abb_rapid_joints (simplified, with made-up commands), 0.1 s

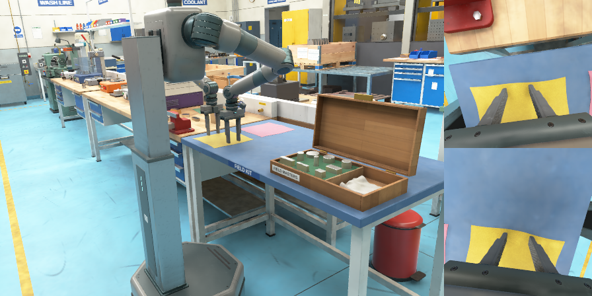R joints 72 -2 -122 102 64 -65 23, 373 91 21, 0 0 -100, -100 -4 0, 55. L joints 60 58 -110 123 -132 64 -10, 370 307 20, 0 0 -100, 100 3 0, 55. Torso joints 919. Base. Camera -630 -1523 566, 48 83 -30, 86 -51 -5
T_ROB_R: MoveAbsJ [72.0,-2.5,-122.1,101.7,63.7,-65.3,23.3], v10, fine, tool0;
T_ROB_R: g_MoveTo 55.1;
T_ROB_L: MoveAbsJ [60.1,58.0,-110.2,123.1,-132.0,64.1,-9.8], v10, fine, tool0;
T_ROB_L: g_MoveTo 54.8;
Set_torso [918.7];
Set_base [0.0,0.0,0.0];

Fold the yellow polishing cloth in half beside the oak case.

T_ROB_R: MoveAbsJ [71.8,-2.5,-122.2,101.5,63.4,-65.1,23.2], v20, fine, tool0;
T_ROB_L: MoveAbsJ [59.8,57.9,-110.3,122.9,-132.3,63.9,-9.7], v20, fine, tool0;
